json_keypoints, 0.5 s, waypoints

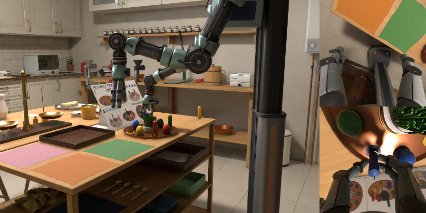R 489 -473 822, 12 -10 -99, 63 78 0, 22, tips 0 -20 146, 12 19 146, -12 18 147. L 511 175 1028, 0 0 -100, 0 -100 0, 126, tips 0 75 145, 12 -74 147, -12 -74 147. Base. Camera 246 1375 1226, 9 -98 -18, -100 -9 0
{"right": {"points": [474.5, -461.0, 940.9, 475.5, -488.9, 822.3, 501.6, -456.4, 822.3], "thumb": [0.0, -20.2, 145.6], "index": [11.5, 19.2, 146.3], "middle": [-11.5, 18.1, 147.0]}, "left": {"points": [511.7, 175.1, 1147.6, 511.4, 102.2, 1027.5, 511.4, 248.3, 1027.6], "thumb": [0.0, 75.1, 145.4], "index": [11.5, -74.1, 146.5], "middle": [-11.5, -74.1, 146.5]}, "base": [0.0, 0.0, 0.000]}

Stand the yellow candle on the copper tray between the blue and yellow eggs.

{"right": {"points": [474.5, -461.0, 941.1, 469.5, -496.4, 822.6, 507.9, -448.8, 822.5], "thumb": [0.0, -29.8, 145.6], "index": [11.5, 28.0, 146.2], "middle": [-11.5, 28.5, 147.0]}, "left": {"points": [511.6, 175.2, 1147.8, 511.3, 102.1, 1027.8, 511.3, 248.2, 1027.8]}, "base": [0.1, 0.0, 0.000]}
